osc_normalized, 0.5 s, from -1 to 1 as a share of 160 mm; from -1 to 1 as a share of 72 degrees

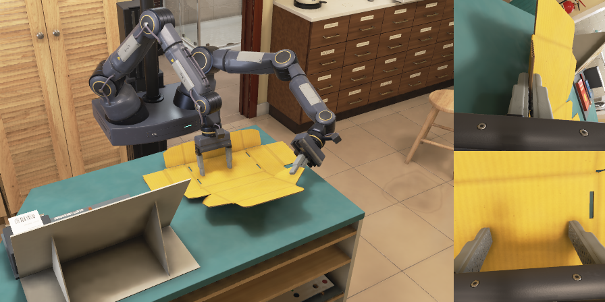R 531 7 897, 26 -1 -96, -2 -100 0, 90. L 739 174 959, 46 -82 -34, -35 -52 77, 2. Base. Camera 1795 -643 1884, -74 40 -54, 47 88 2

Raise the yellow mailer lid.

[0.000, 0.000, 0.000, 0.000, 0.000, 0.000, -0.63, -0.334, 0.030, 0.331, -0.167, -0.407, -0.131, 1.00, 0.000, 0.000, 0.000]
